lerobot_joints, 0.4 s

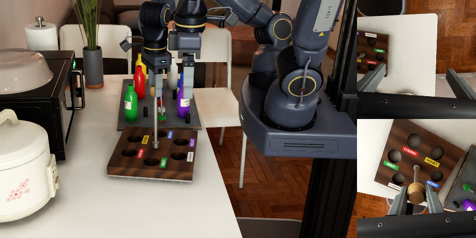R joints -17 58 38 80 -48 74 -138, 445 98 969, 0 0 -100, 45 -89 0, 31. L joints 0 -2 -16 99 -20 78 -12, 349 383 1109, 0 0 -100, 0 100 0, 110. Torso joints 529. Base. Camera 349 1308 1474, 2 -90 -44, -100 -3 2
{"right_j1.pos": -17.3, "right_j2.pos": 57.9, "right_j3.pos": 38.2, "right_j4.pos": 79.7, "right_j5.pos": -47.8, "right_j6.pos": 74.2, "right_j7.pos": -138.4, "right_grip.pos": 28, "left_j1.pos": -0.5, "left_j2.pos": -1.9, "left_j3.pos": -16.0, "left_j4.pos": 98.7, "left_j5.pos": -20.3, "left_j6.pos": 78.3, "left_j7.pos": -12.2, "left_grip.pos": 100, "t1.pos": 528.6, "forward.pos": 0.0, "left.pos": 0.0, "turn_left.pos": 0.0}

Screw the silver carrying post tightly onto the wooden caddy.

{"right_j1.pos": -23.1, "right_j2.pos": 55.0, "right_j3.pos": 27.9, "right_j4.pos": 79.5, "right_j5.pos": -39.8, "right_j6.pos": 70.4, "right_j7.pos": -91.7, "right_grip.pos": 24, "left_j1.pos": -0.5, "left_j2.pos": -1.9, "left_j3.pos": -16.0, "left_j4.pos": 98.7, "left_j5.pos": -20.3, "left_j6.pos": 78.3, "left_j7.pos": -12.2, "left_grip.pos": 100, "t1.pos": 528.6, "forward.pos": -0.1, "left.pos": -0.1, "turn_left.pos": 0.0}
